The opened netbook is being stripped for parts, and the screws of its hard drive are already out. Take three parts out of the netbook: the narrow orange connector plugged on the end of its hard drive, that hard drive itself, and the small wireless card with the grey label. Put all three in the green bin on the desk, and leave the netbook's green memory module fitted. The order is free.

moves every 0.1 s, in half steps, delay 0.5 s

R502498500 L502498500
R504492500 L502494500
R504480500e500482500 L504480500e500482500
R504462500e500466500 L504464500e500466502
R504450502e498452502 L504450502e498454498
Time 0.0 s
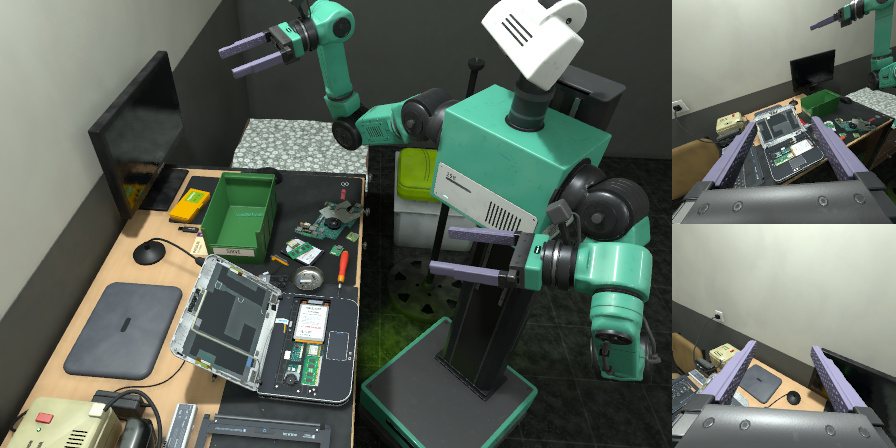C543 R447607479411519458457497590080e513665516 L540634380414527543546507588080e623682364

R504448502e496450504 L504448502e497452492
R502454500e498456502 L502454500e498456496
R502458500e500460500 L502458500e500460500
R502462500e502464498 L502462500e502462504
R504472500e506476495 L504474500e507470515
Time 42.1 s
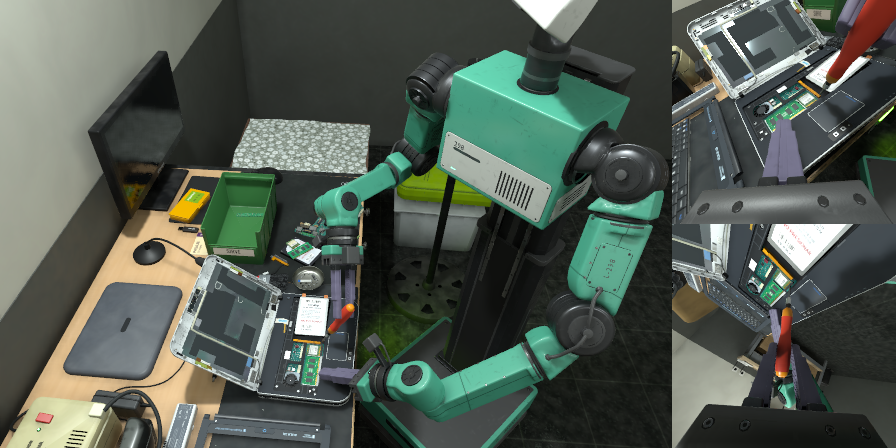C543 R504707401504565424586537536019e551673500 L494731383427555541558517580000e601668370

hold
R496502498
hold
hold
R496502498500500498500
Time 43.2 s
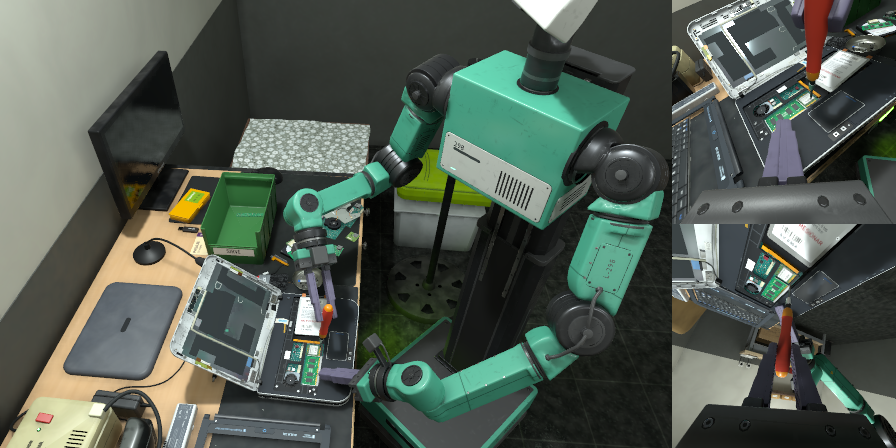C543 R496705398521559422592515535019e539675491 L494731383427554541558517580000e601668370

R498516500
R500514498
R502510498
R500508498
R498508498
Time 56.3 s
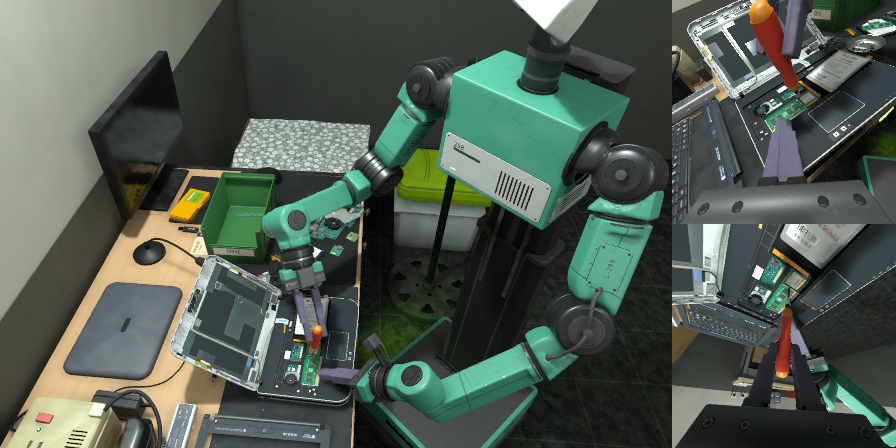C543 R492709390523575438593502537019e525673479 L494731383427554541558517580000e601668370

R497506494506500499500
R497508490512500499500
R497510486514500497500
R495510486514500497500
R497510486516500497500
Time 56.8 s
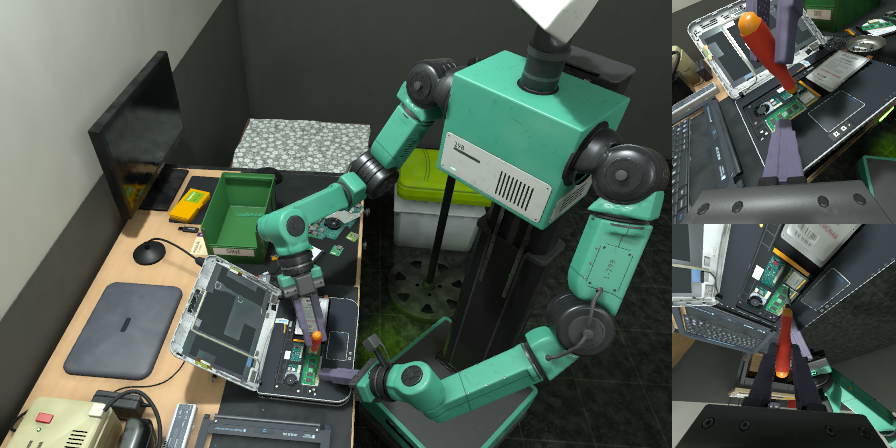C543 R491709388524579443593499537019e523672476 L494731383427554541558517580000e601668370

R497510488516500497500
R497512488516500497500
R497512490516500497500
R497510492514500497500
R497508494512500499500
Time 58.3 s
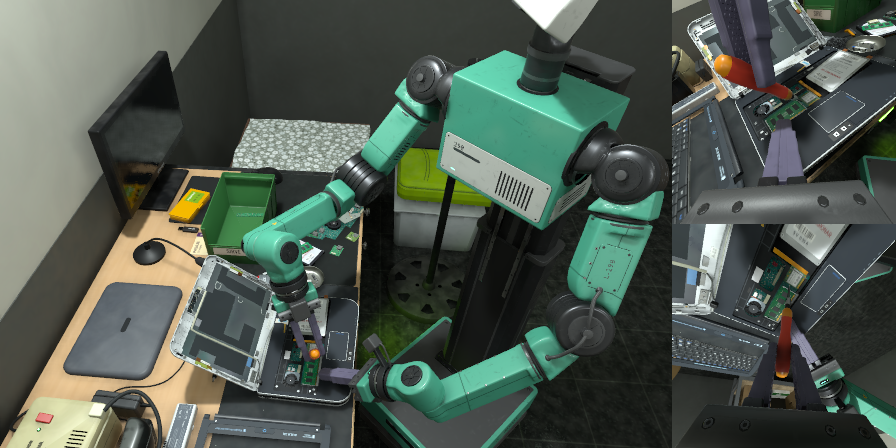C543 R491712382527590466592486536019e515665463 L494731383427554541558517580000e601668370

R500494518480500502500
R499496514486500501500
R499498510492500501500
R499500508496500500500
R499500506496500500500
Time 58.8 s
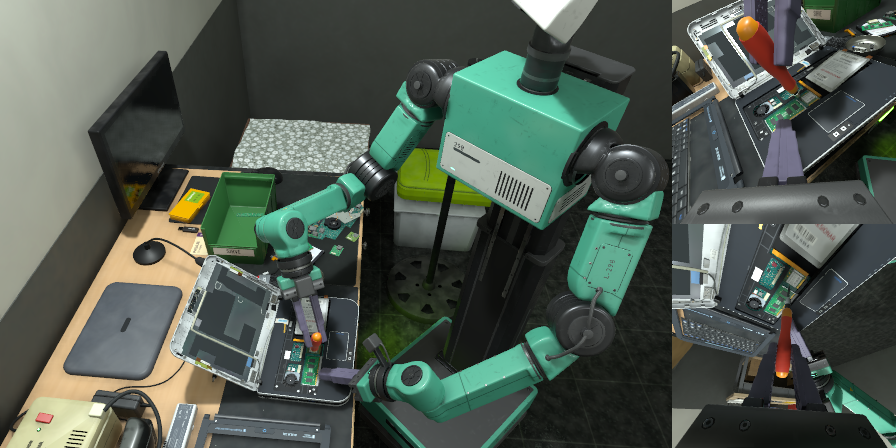C543 R491710388524580445593498537019e523672476 L494731383427554541558517580000e601668370

R497502506496500500500
R497502506496500500500
R499500506496500500500
R499500506
R499500506498500502500
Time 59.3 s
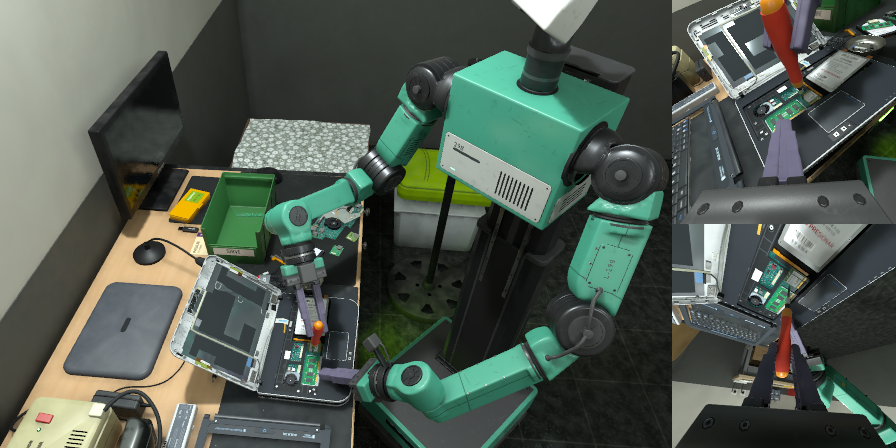C543 R492708392523573435593504537019e528673482 L494731383427554541558517580000e601668370

R497500506496500502500
hold
R498502500
hold
hold
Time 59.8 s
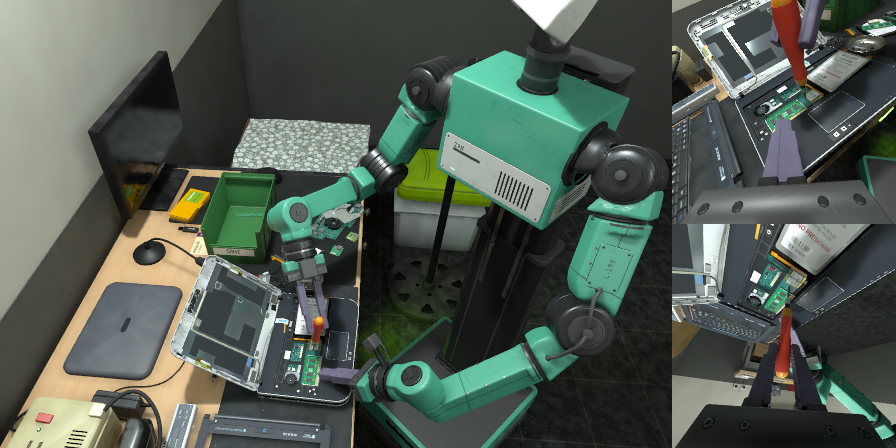C543 R492708394523571433593506537019e529674484 L494731383427554541558517580000e601668370

R500500500498500500500 L508518501
L508508501
R500500502496500502500 L508492501
R502498502496500502500 L508476501
R506496505496500502500 L508450497
R508496505496500504500 L511436487
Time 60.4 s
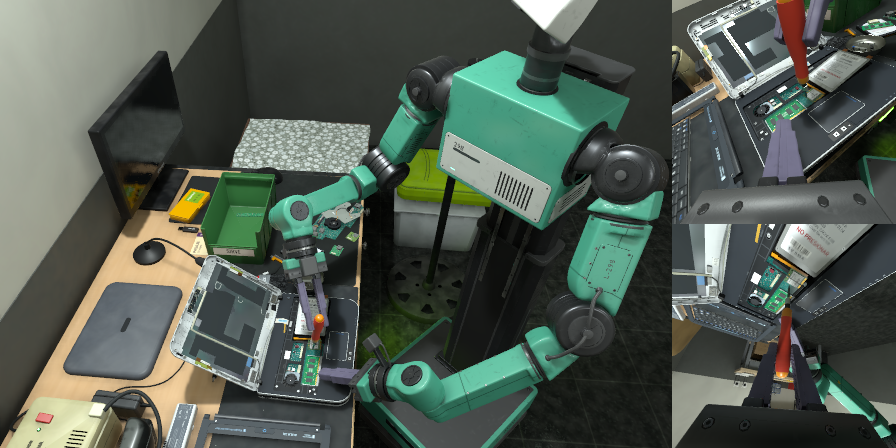C543 R492708395522569431593507537019e530674486 L494731383427554541558517580000e601668370

R506496505494500503500 L517426469
R502498504 L522420454
R502498504496500502500 L524422450
R502498504496500502500 L522430456
R504498504494500501500 L517446467
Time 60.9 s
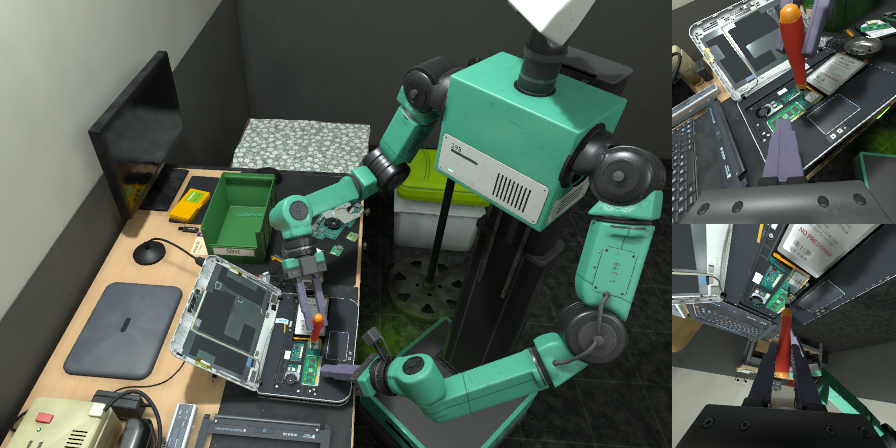C543 R492708396522567429593509537019e532674487 L495726383428557540558517580000e605665364

R503498506496500502500 L512462479
R503498506496500502500 L505480490
R502498504496500502500 L502494496
R502496504496500502500
R504490504496500502500
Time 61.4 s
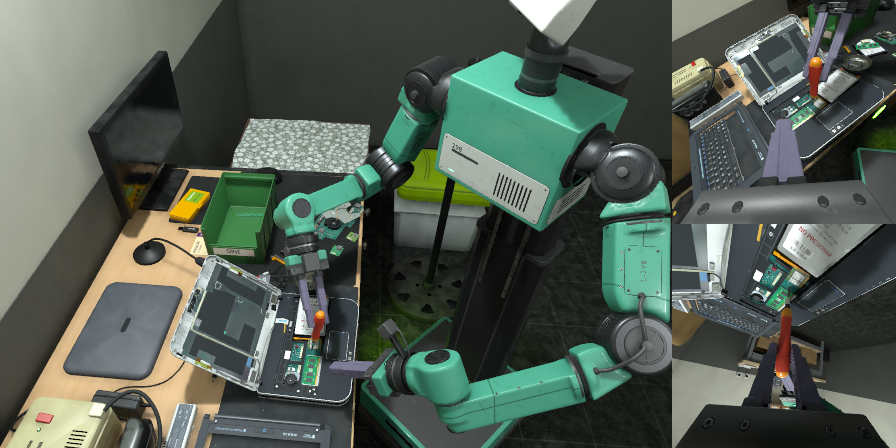C543 R492707397520564426592513536019e535675489 L501705371429558540558517580000e614654352

R508474505498500504500
R512456505500500504500
R517436510501498506500e503496510
R521426512501498508500
R521434510499500506500
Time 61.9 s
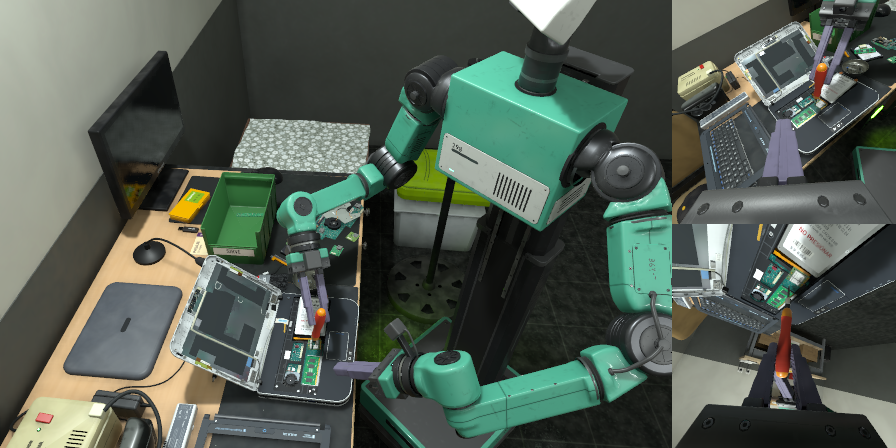C543 R493707398519562424592515536019e536675490 L501701368429558540558517580000e615653351

R515454507500500504500
R508476505
hold
hold
hold
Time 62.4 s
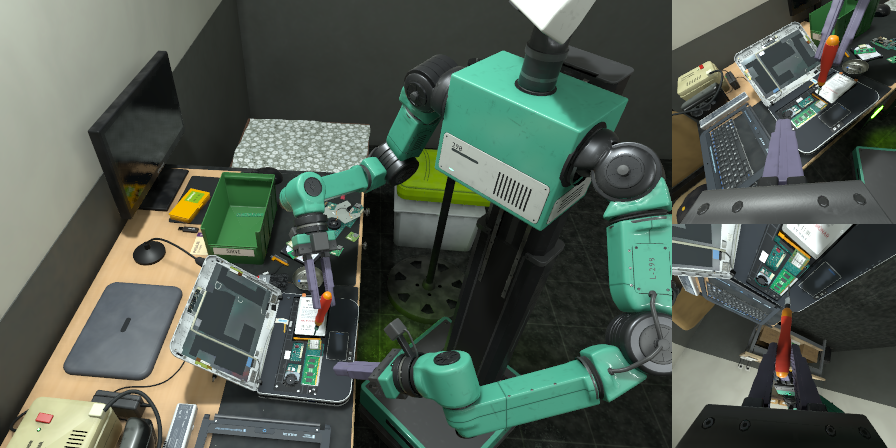C543 R496694399516563424591520536019e537674493 L501701368429558540558517579000e615653351

L502498502
hold
R504498502 L502498502
R506498505 L504496502
R506498505
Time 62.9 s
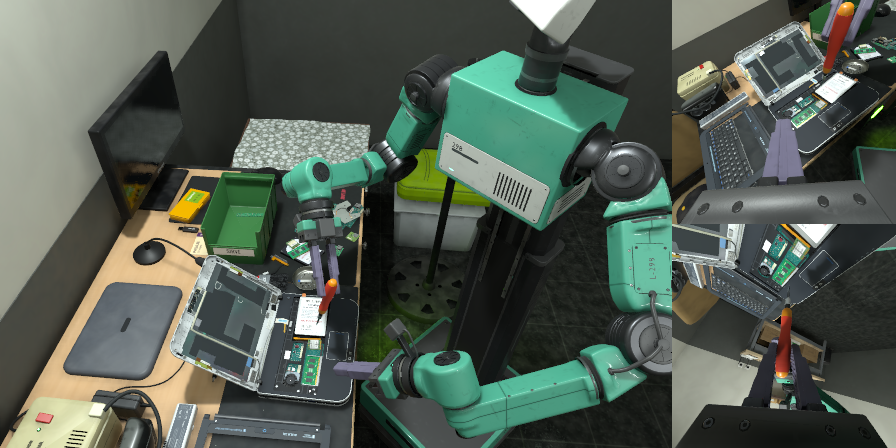C543 R498688400515563424591521536019e537673494 L501701369429558540558517579000e615653351

hold
hold
hold
hold
R502500504502496502500
R501504510506490505500e491502493
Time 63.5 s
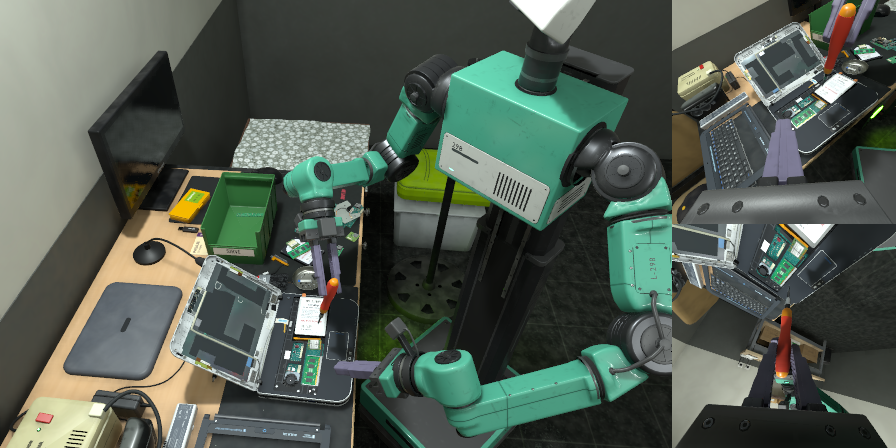C543 R498688401515563424591521536019e538673495 L502701369429558540558517580000e615652351

R501512516510484505500e487502487
R502518522514478505500e479500486
R501524530519470510500e471496485
R502534542525458514500e463494483
R501540556530444523500e459492482
R500544564532434529500e461490489
R500544566529430533500e470490495
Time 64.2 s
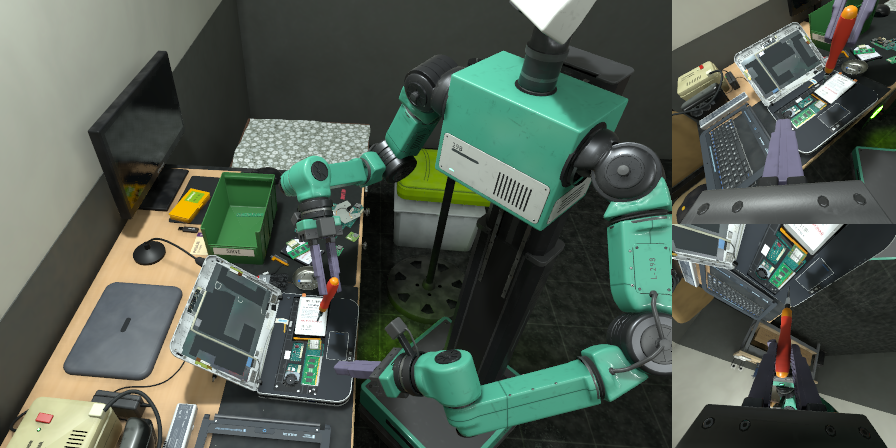C543 R498690403520567429587522545019e535673493 L502701369429558540558517579000e615653351

R500542566525428538500e488494503
R500538564518426542500e505500510
R501536562512426541500e524504522
R501534560506428541500e544506530
R503532556501430540500e563506538
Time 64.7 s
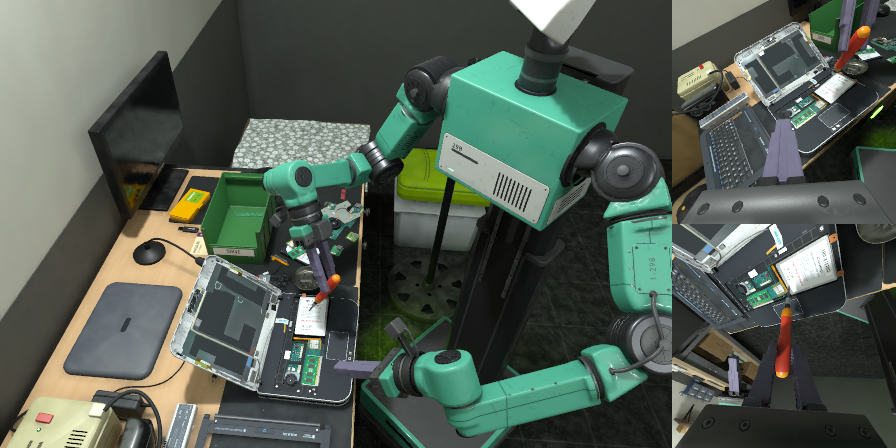C543 R498699415531584456557520580019e527672490 L502701369429558540558517580000e615653351

R503528554497432540500e581504541
R506526551493436536500e595498540
R508524549489442531500e603490535
R508522545488448527500e606484525
R510518543488452523500e601478513
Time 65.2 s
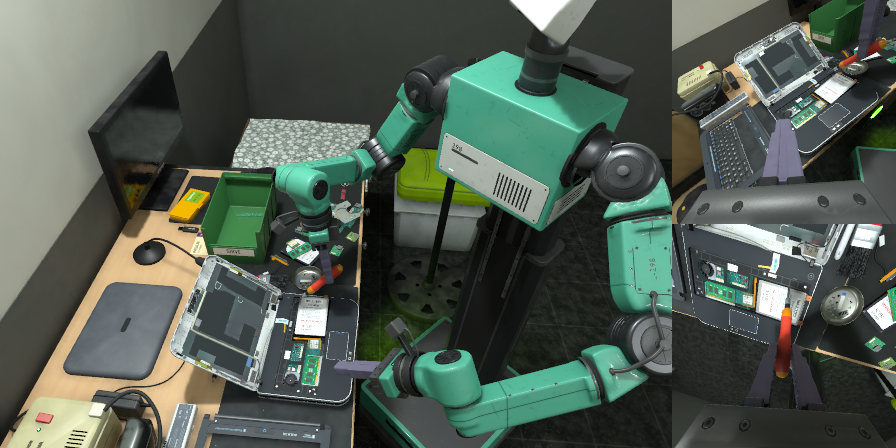C543 R498710431515598487487515598019e531672495 L502701369429558540558517579000e615652351

R510516541488456521500e592476504
R513516539486460519500e581476497
R513516537487462515500e565478494
R515514537487466513500e551478490
R515510535487468511500e539482491
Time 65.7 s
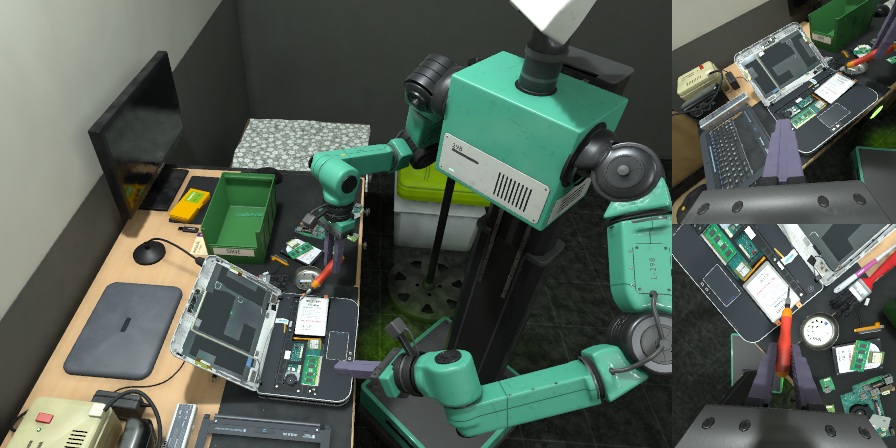C543 R499718446491597479430509571019e562669505 L502701369429558540558517579000e615653351

R515510533489470509500e529488492
R515510531489472507500e519492494
R514508529489476507500e512494497
R514506527492478505500e508496499
R514504523494480503500e504498500
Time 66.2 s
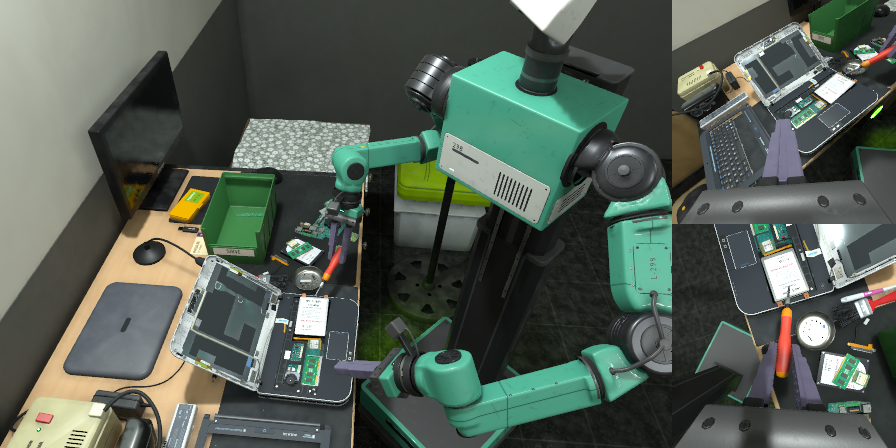C543 R503722456487592463409504542019e579663504 L502701369429558540558517579000e615653351

R512504519494484503500e502498502
R511502515494488501500e500498502
R507500511
hold
R502500502500498500500
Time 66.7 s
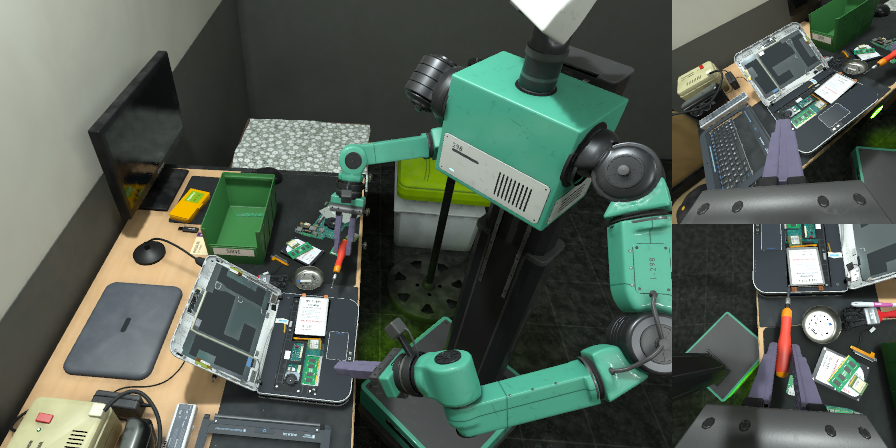C543 R506724463491588453402501521019e582661503 L502701369429558540558517579000e615653351

hold
hold
R500512500
R500528500
R502540502
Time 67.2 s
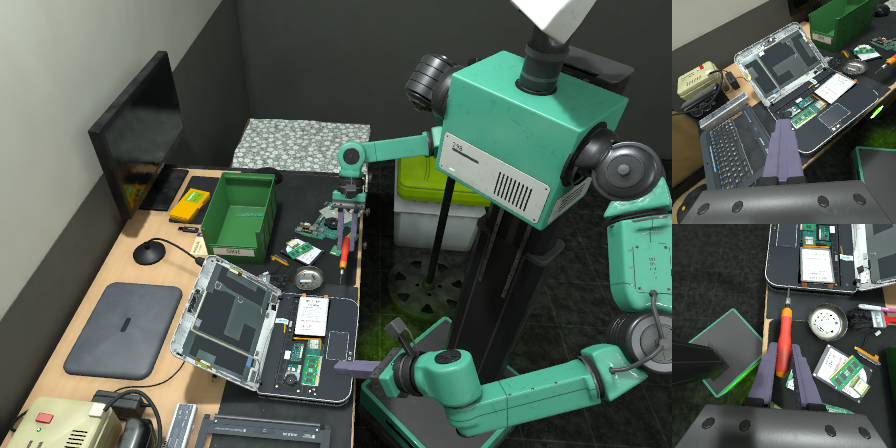C543 R508724467494586449401501513019e582661504 L502701369429558540558517579000e615653351

R502544502
R502538502
R502530500e499508488
R502522500
R502516502500500502523
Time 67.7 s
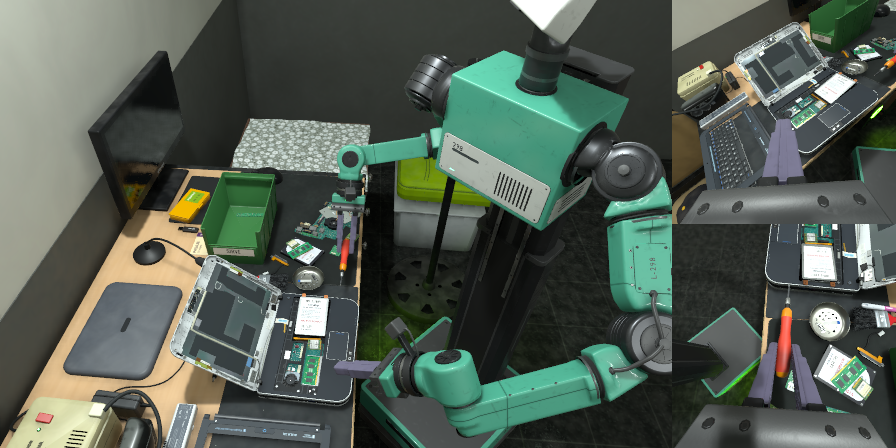C543 R507728466494585448401501512019e581662504 L502701369429558540558517579000e615653351

hold
hold
hold
hold
hold
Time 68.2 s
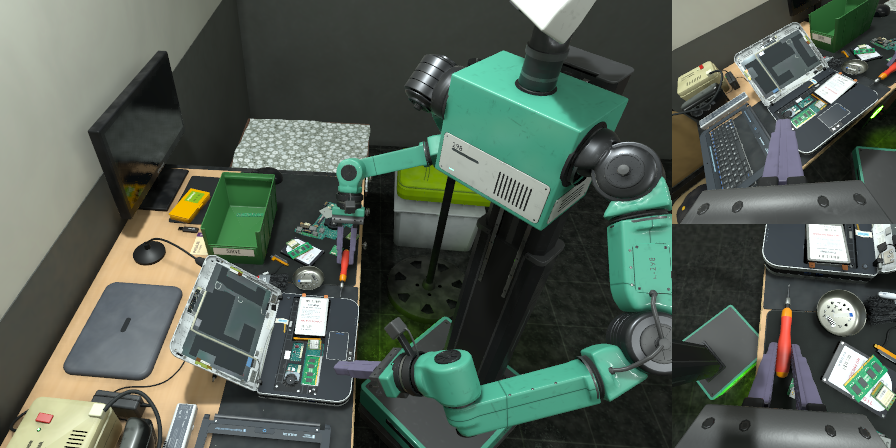C543 R508737466494585448401501512019e579664501 L502701369429558540558517579000e615653351

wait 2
R500482500
R500462498500500500505
R497442490502500500500
R490430477504500498518e499498506
R480430458506500499500e482512500
R469436441510500499511e462524499
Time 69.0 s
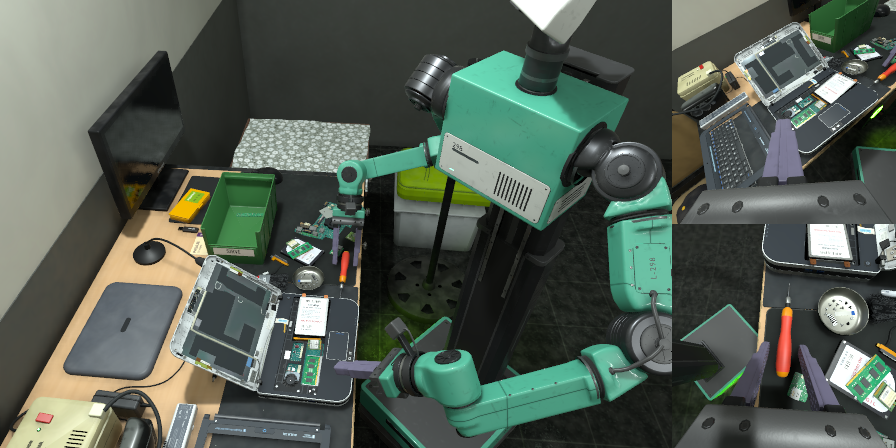C543 R508738467494585448401500512042e580664501 L502701369429558540558517579000e615653351

R466444431512500499500e444532493
R462452426512500497504e429538486
R462462424512500497500e416540475
R461470422514500499503e404534476
R462476426512500499500e395522487
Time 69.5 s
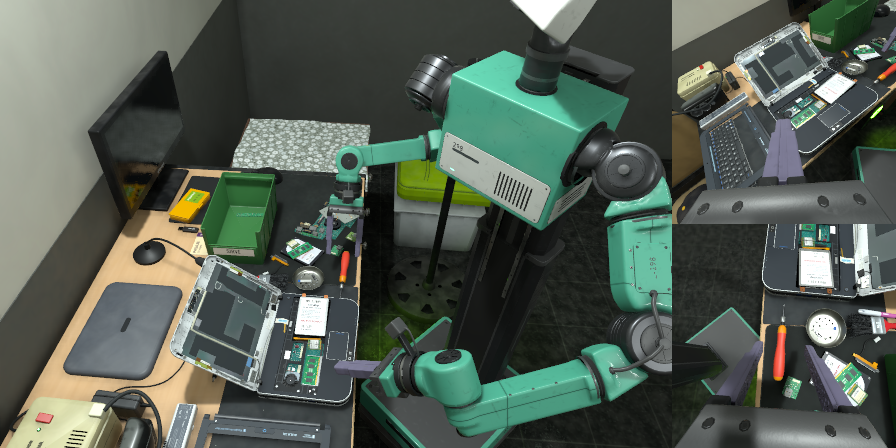C543 R504722460494588452401500512071e577665503 L502701369429558540558517580000e615653351

R468480435510500499500e396508493
R476486452508502499500e416498495
R485490467506502501500e440494497
R495494484502500500500e468496499
hold
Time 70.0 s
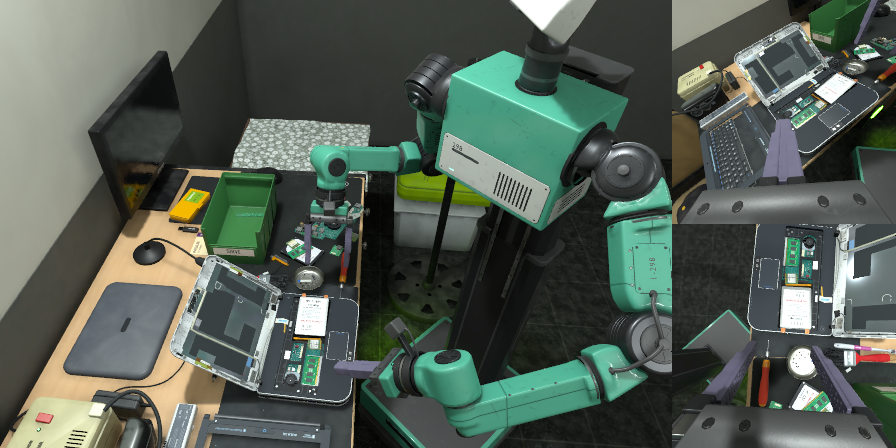C543 R494711439496593464401500512078e553674498 L502701369429558540558517580000e615653351

hold
hold
R500500500 L500500502
R500508500e500510498 L500510502e498508498
R502524502e500528500 L502526500e498524498
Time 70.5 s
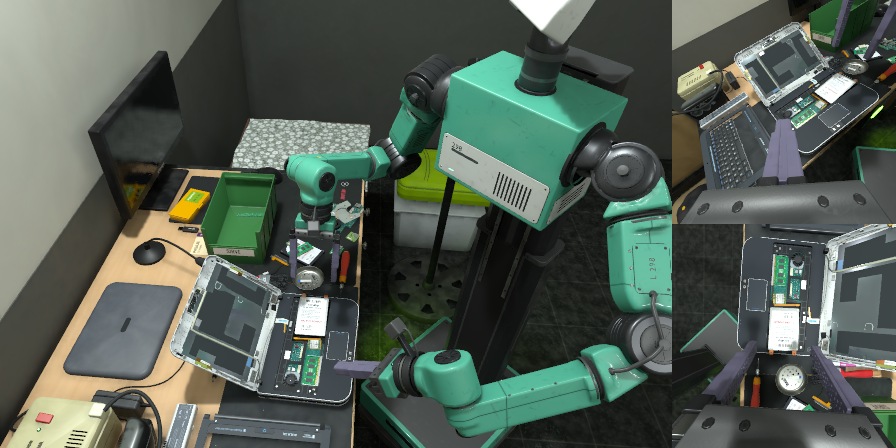C543 R489709429496595470401500513078e540673497 L502701369429558540558517580000e615652351

R502540502e500540500 L502540500e500540500
R502548500e500544500 L502546500e498546502
R502550500e502542500 L502548500e498546504
R502544502e500540500 L502544502e500544502
R502530502e496540498 L502530502e500538498
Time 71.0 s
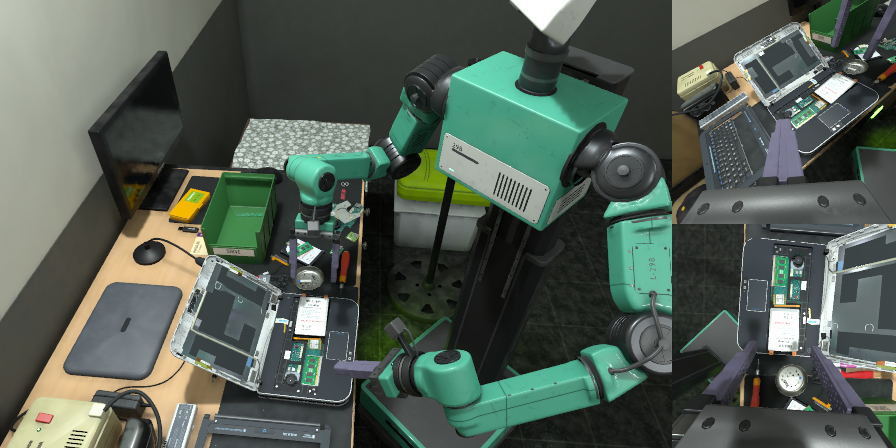C543 R489710429496595470401500513078e540674497 L502702369429558540558517579000e615653351

Re494528497 L502512502e500522496
R500500500 Le500506496
hold
hold
R502510496e493494507
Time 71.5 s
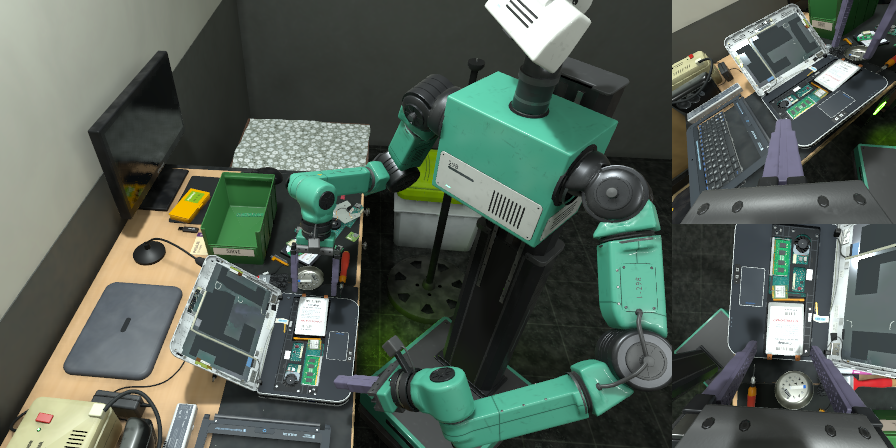C543 R489722429496595470401500513078e540685497 L502714369429558540558517580000e615665351

R501522492e489492513
R501528492e491494507
R501526492
R502518496
R502512498
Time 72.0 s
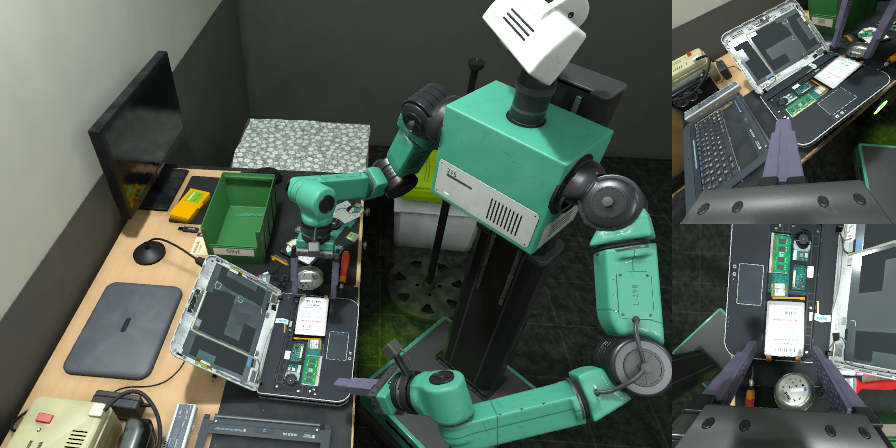C543 R489724429496595470401500513078e539688497 L502716369429558540558517580000e615667351

R502510502498498500500
R500510502
hold
R502500500
R502498500500500500480
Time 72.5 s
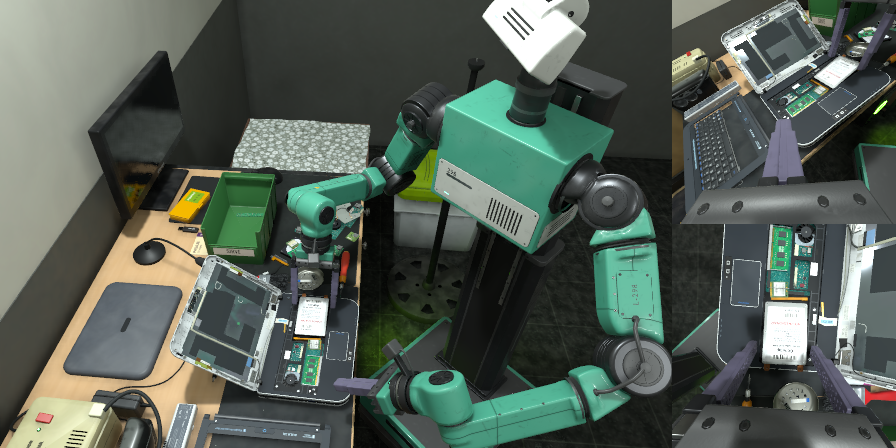C543 R489730427496595470401500513078e538687499 L502716369429558540558517579000e615667351

hold
hold
hold
hold
hold
hold
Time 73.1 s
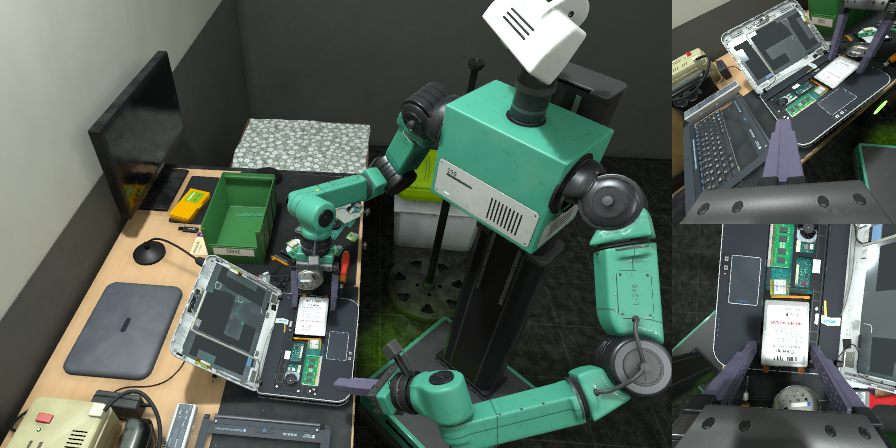C543 R489732427497595469401500512078e539687499 L502716369429558540558517579000e615667351

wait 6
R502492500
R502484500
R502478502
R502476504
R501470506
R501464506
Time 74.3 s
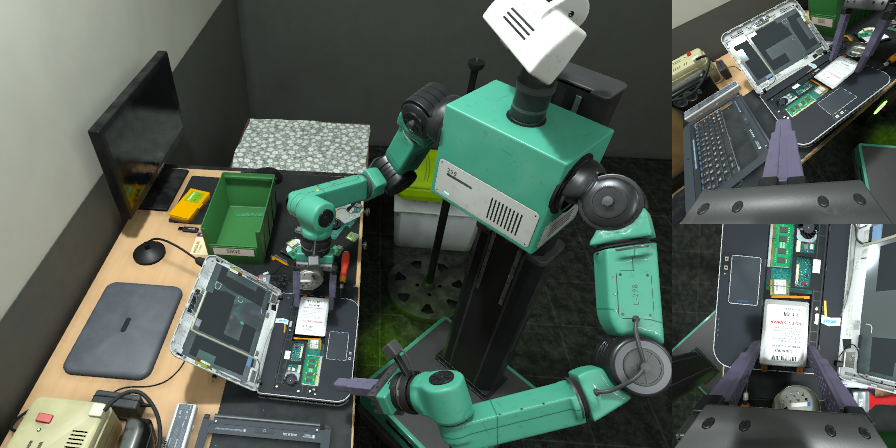C543 R489732427497595469401500512069e538687499 L502716369429558540558517579000e615667351

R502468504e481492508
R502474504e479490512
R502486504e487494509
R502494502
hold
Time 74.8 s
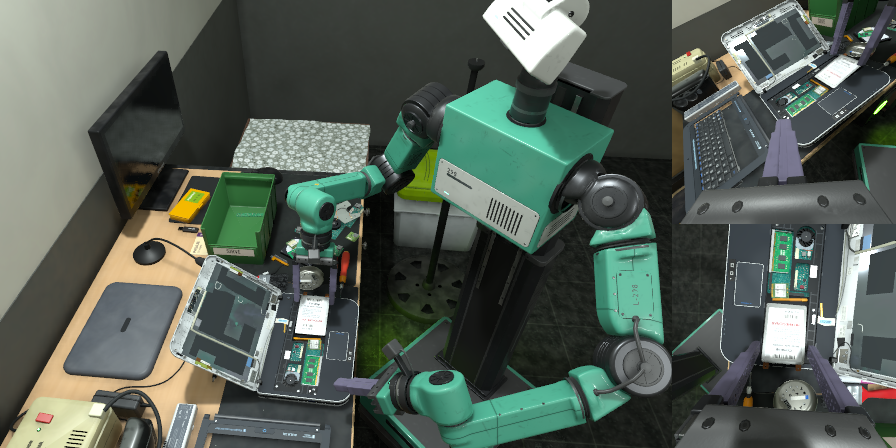C543 R489725428497595469401500512070e536686500 L502716369429558540558517579000e615667351

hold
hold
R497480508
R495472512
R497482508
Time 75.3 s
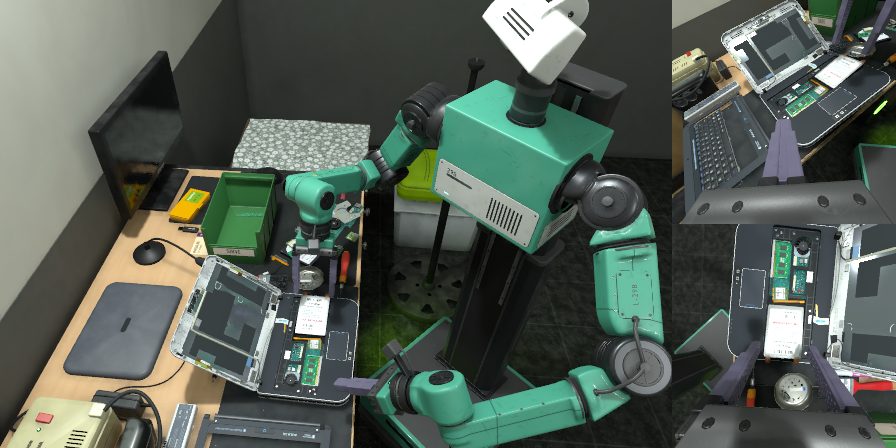C543 R489721429497595469401501512069e534685502 L502716369429558540558517579000e615667351

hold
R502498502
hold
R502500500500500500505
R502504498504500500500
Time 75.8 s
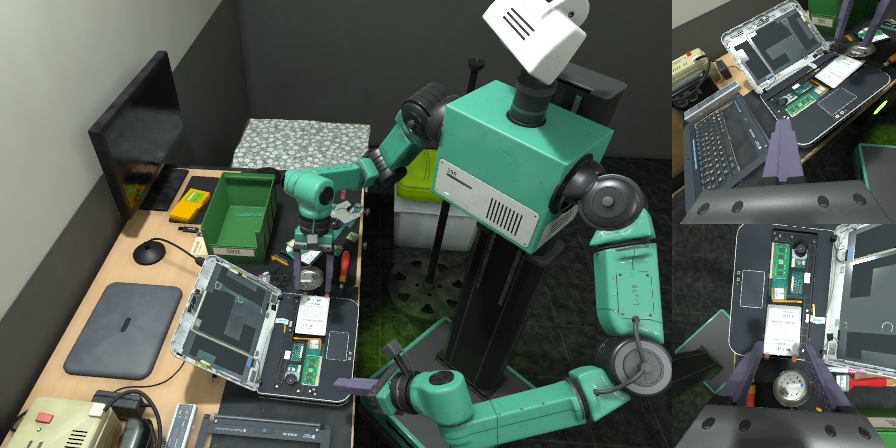C543 R488718430497595469401500512058e533684502 L502716369429558540558517579000e615667351

R502512498512500499512e474494496
R502518498518500498500e460488495
R504520496520500498507e455484492
R504522496520500498500e455484488
R504522498520500498500e457486484
R504528498516500497500e465488487
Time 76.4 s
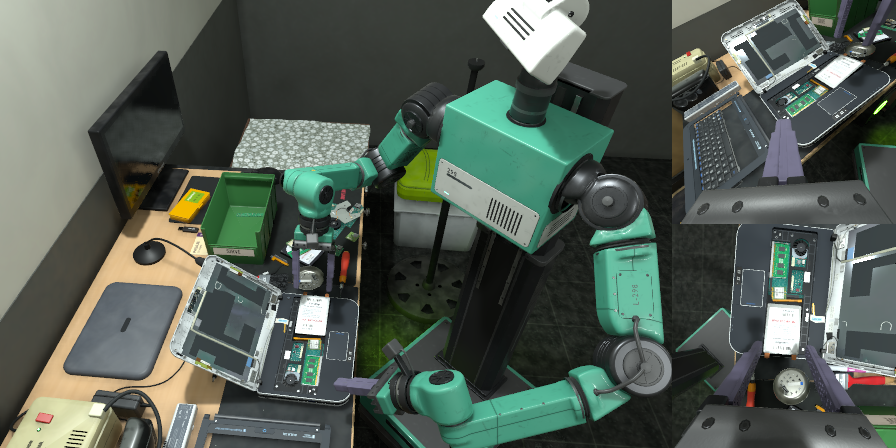C543 R488718430497596471401500512070e532684502 L502716369429558540558517579000e615667351

R504534498510502499500e476488494
R502532500e490494499
R502522500500500500500
R502514500
R502512500
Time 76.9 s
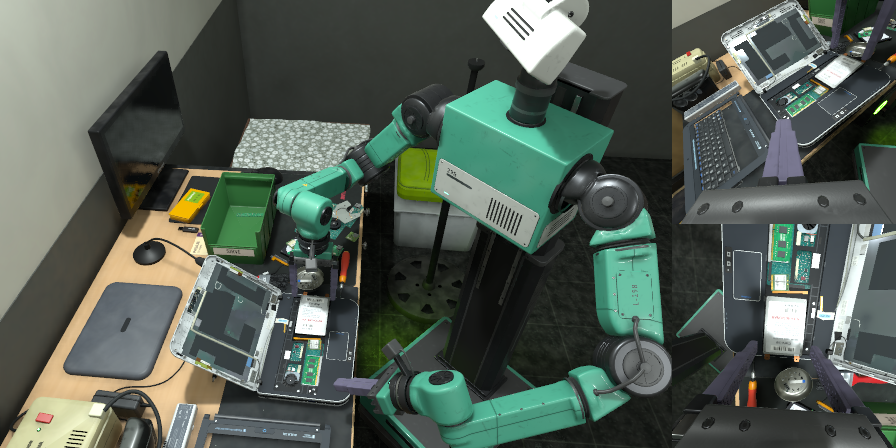C543 R489725429499599490401500512077e521681499 L502716369429558540558517580000e615667351

R502508500
hold
hold
R502498500500500500479
hold
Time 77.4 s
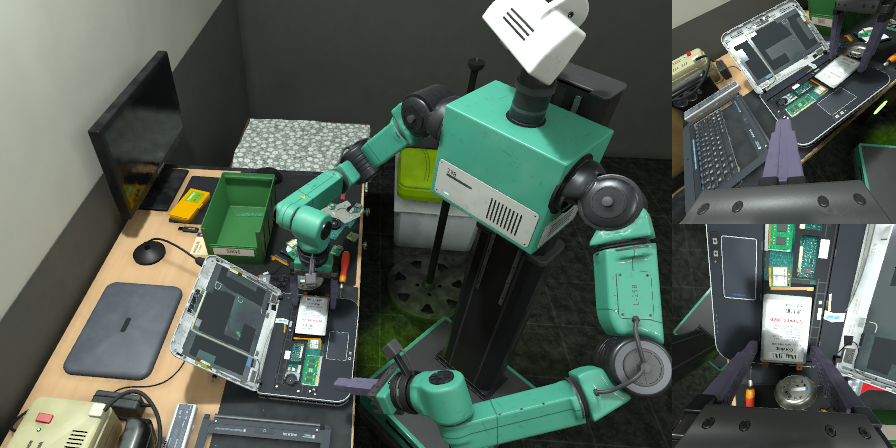C543 R489732428500600493401500512077e518679499 L502716369429558540558517579000e615667351

hold
hold
hold
hold
hold
hold
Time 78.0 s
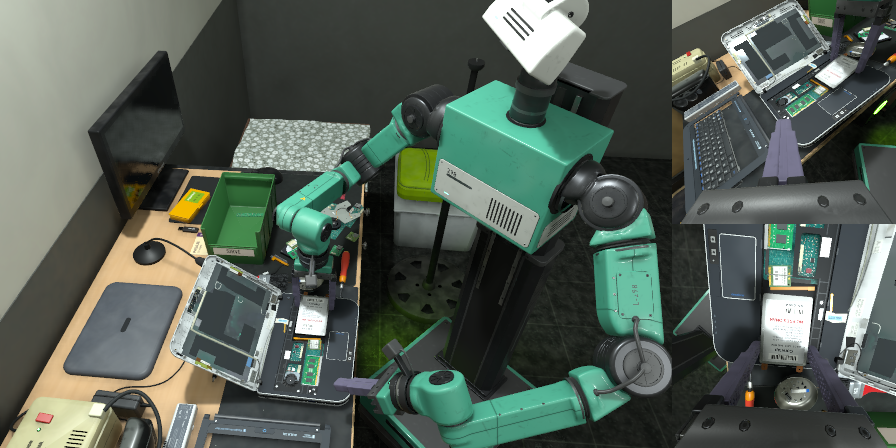C543 R489733428500600493401500512069e518680499 L502716369429558540558517579000e615667351

R500496502
R500488502
R502482502e486488503
R502478502e481484506
R502474504e484486505
R501466506
R503464506
R502468504
R502476504e486488503
hold
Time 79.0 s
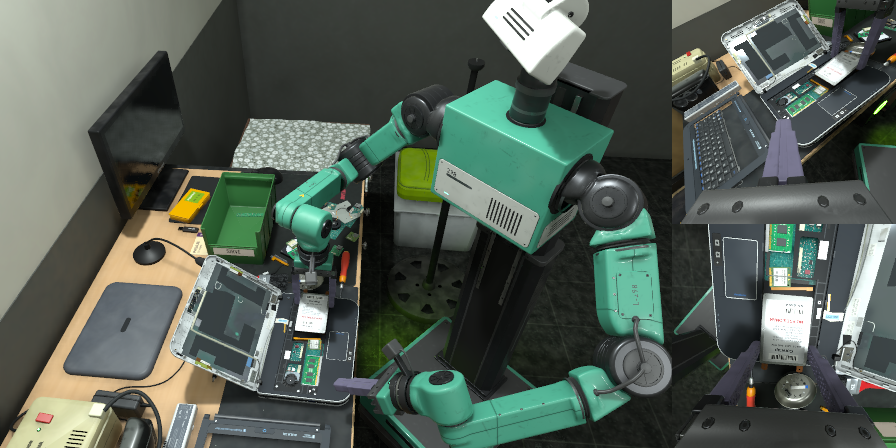C543 R489729429499600493401500512069e515677500 L502716369429558540558517579000e615667351

R502496502
hold
hold
R497480506
R493460513498500502500e484476517
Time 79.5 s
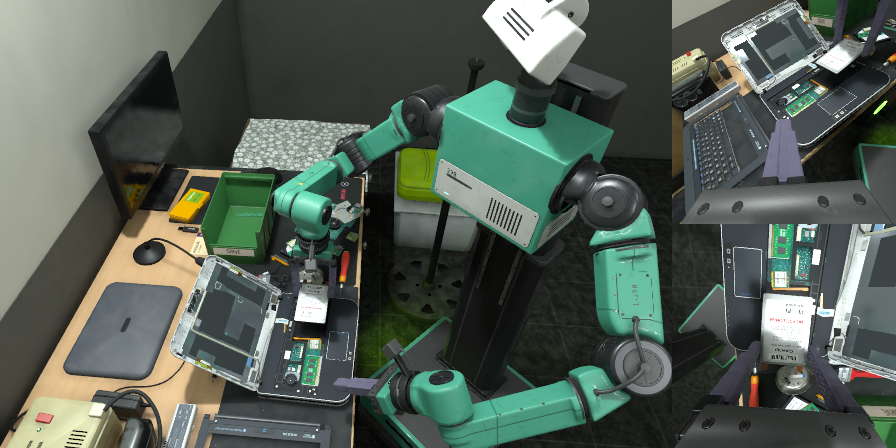C543 R489722430499600493401500512069e513675501 L502716369429558540558517579000e615667351

R490438523496498502500e475456530
R485422533496498500500e469438537
R478414542496498500500e472424546
R470416550494500499500e482418551
R461428559494500499500e500432550
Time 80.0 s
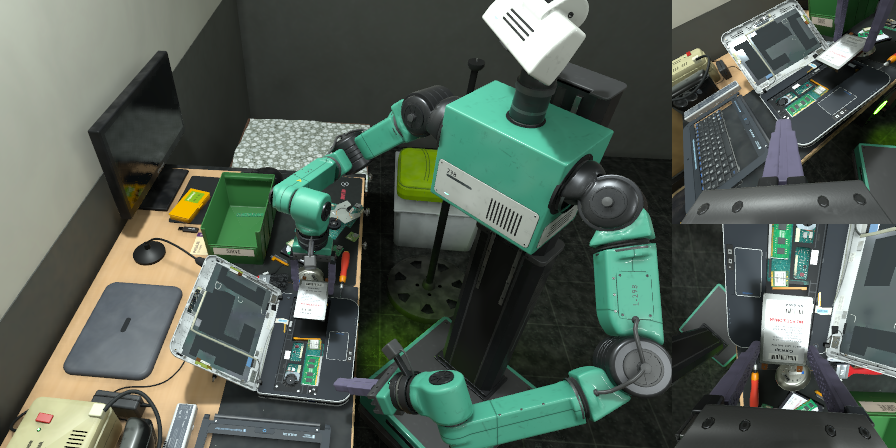C543 R488719430499600493401500512069e512674502 L502716369429558540558517579000e615667351

R452444568496498500500e518462546
R445464576496498502500e528494529
R439482581
R436494585498500502500
R436498585
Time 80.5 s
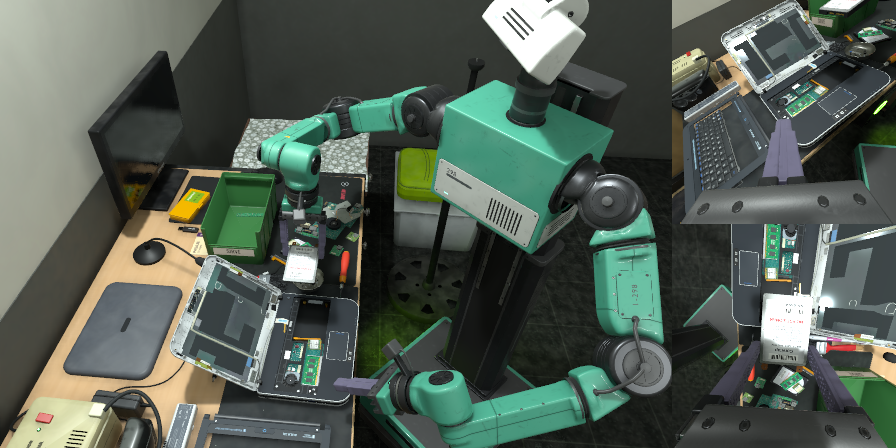C543 R481697442499599487401500511069e507653516 L502716369429558540558517579000e615667351

R436500585498500500500
R437498583
R439500583498500502500
R438500585
R438502585500500502500
